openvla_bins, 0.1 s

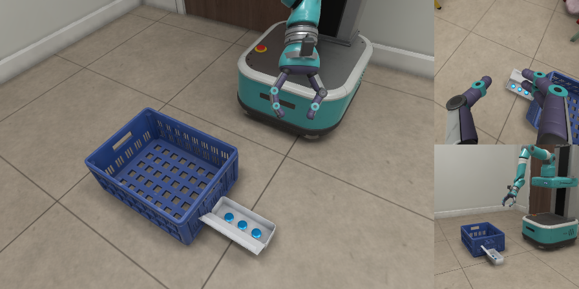R 152 -63 534, -6 100 6, -100 -6 8, 42, tips 0 -29 122, 10 28 123, -10 28 123. Camera 844, -6 -65 -76

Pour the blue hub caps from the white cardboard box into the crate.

126 133 126 127 141 133 102 128 128 128 128 128 128 128 128 128
